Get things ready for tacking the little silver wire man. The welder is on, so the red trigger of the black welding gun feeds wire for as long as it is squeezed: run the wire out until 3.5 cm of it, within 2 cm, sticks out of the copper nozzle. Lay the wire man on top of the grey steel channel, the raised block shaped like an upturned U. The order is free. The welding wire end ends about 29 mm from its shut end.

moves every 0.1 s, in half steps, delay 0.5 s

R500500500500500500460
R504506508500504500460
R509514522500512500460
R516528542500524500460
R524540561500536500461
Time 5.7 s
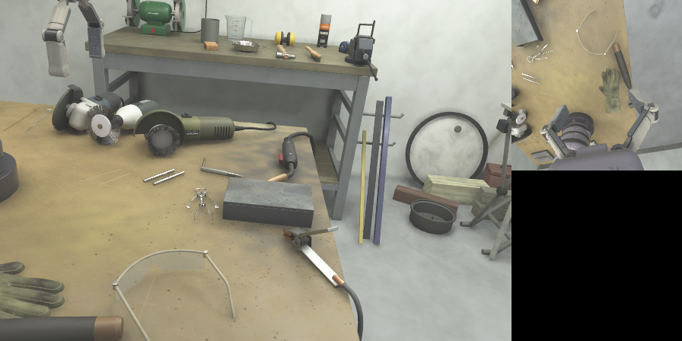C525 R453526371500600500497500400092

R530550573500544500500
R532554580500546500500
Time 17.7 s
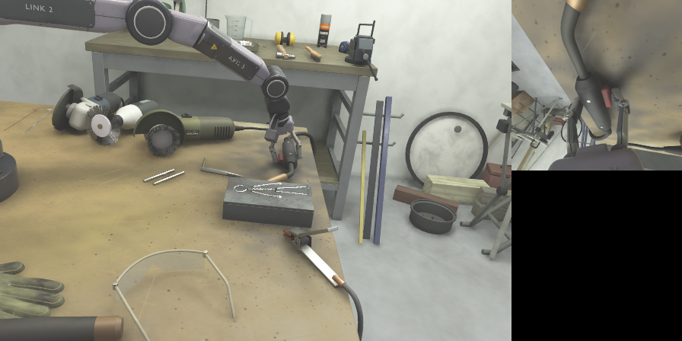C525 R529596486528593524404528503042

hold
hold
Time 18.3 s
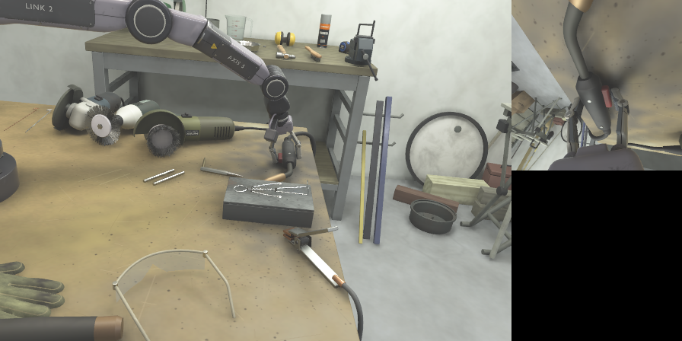C525 R528597486527593524404528503049

hold
R496488495
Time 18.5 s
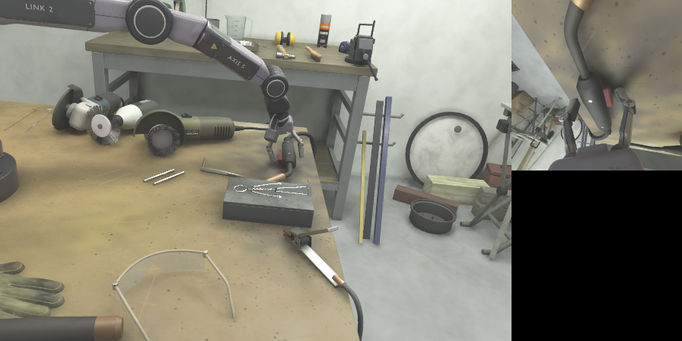C525 R528597486527593524404528503060

R493474492500500500532
R488454489
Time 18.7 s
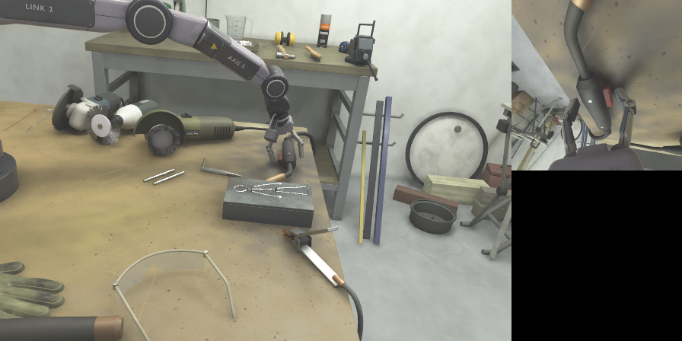C525 R528597486527593524404528503060

R484440485
R480434483
R482438484
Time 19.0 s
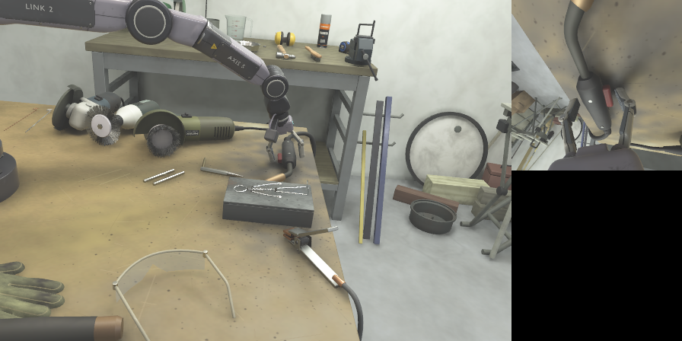C525 R528596486527593524404528503060

R487452488
R490470493
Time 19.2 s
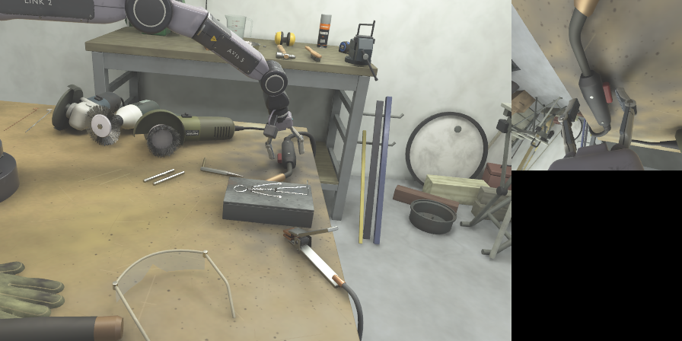C525 R527591485528593524404528503066

R495486496
hold
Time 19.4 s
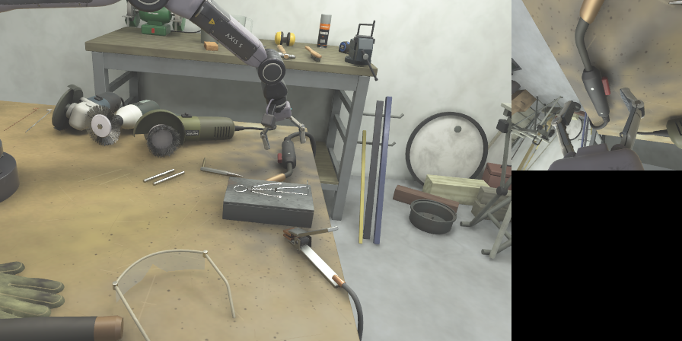C525 R525584483528593524404528503082

hold
hold
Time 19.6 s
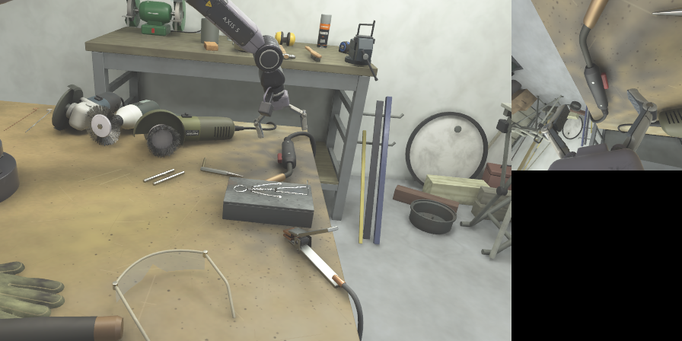C525 R524579482528593524404528503092

hold
hold
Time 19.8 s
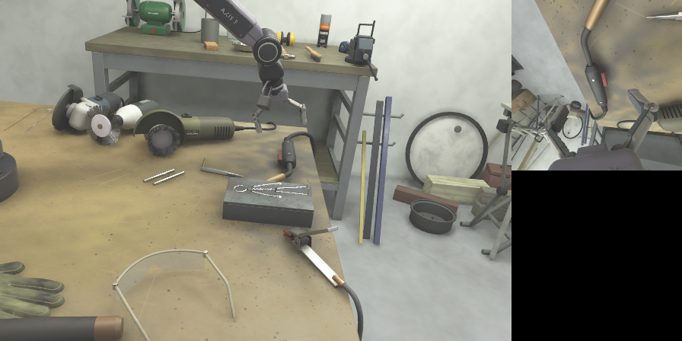C525 R523577481528593524404528503092

hold
hold
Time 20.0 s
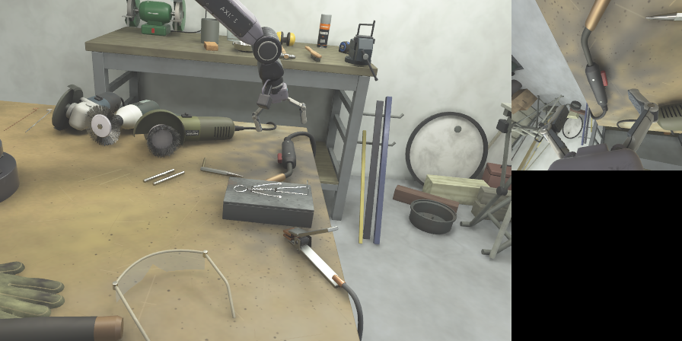C525 R523577481528593524404528503092

hold
hold
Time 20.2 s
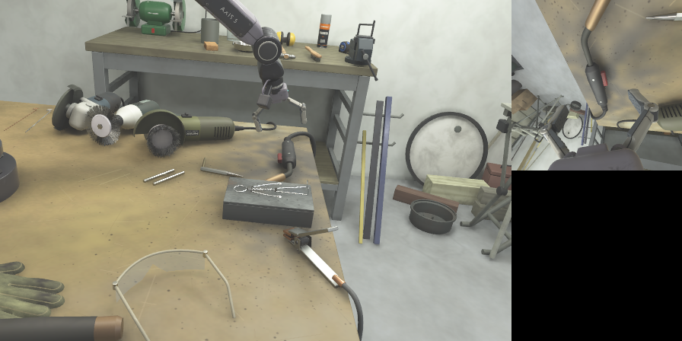C525 R523577481528593524404528503092

hold
hold
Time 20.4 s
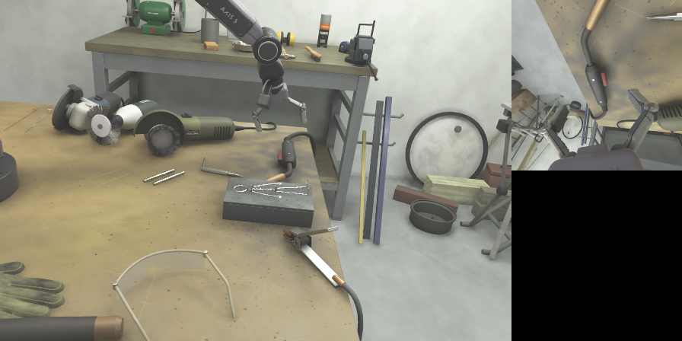C525 R523577481527593524404528503092

hold
hold
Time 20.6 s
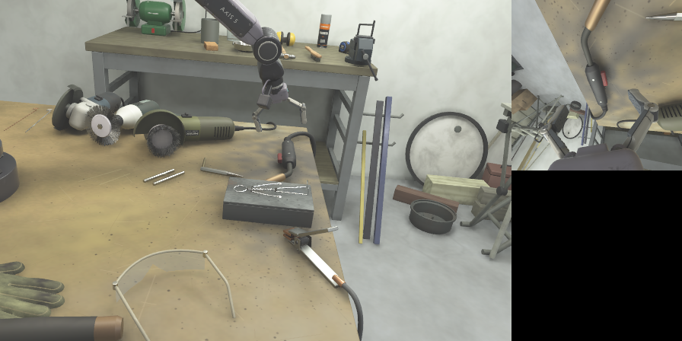C525 R523577481527593524404528503092

done
